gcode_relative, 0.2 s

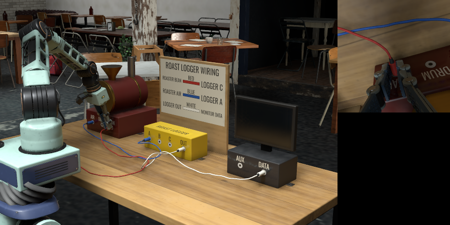R 586 352 65, 34 -1 -94, 4 100 0, 13. Base. Camera -807 -1356 680, 70 67 -25, 69 -73 -1

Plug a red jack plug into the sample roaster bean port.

G91 G1 X-0.7 Y0.2 Z-0.1 A0.1 B0.4 C0.1 S35.8
